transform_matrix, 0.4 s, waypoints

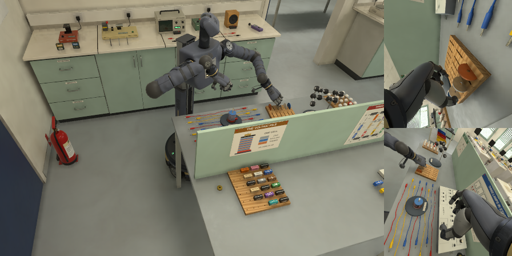R 358 -210 349, -6 9 -99, 84 54 0, 40, tips 15 9 116, 15 85 117, 7 43 74, -10 40 66, -22 39 60. L 562 283 71, 47 51 -72, -74 67 0, 38, tips 15 -10 124, 15 -83 125, 6 -44 74, -10 -40 66, -21 -40 59. Base. Camera 1008 -1283 1238, -45 56 -70, 76 65 3
right matrix: -0.538 0.841 -0.062 0.358 0.835 0.541 0.094 -0.210 0.112 -0.001 -0.994 0.349; gripper: 0.040; thumb: 0.015 0.009 0.116; index: 0.015 0.085 0.117; middle: 0.007 0.043 0.074; ring: -0.010 0.040 0.066; little: -0.022 0.039 0.060
left matrix: -0.482 -0.738 0.472 0.562 -0.530 0.675 0.513 0.283 -0.698 -0.003 -0.717 0.071; gripper: 0.038; thumb: 0.015 -0.010 0.124; index: 0.015 -0.083 0.125; middle: 0.006 -0.044 0.074; ring: -0.010 -0.040 0.066; little: -0.021 -0.040 0.059
base: 0.000 0.000 0.000

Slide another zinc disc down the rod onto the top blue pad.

right matrix: -0.538 0.841 -0.061 0.358 0.836 0.541 0.094 -0.210 0.112 -0.001 -0.994 0.349; index: 0.015 0.086 0.117; middle: 0.007 0.043 0.075; little: -0.021 0.039 0.059
left matrix: -0.483 -0.738 0.471 0.562 -0.530 0.675 0.513 0.283 -0.697 -0.002 -0.717 0.041; gripper: 0.039; thumb: 0.015 -0.012 0.124; index: 0.015 -0.081 0.125; middle: 0.006 -0.043 0.073; ring: -0.010 -0.040 0.065
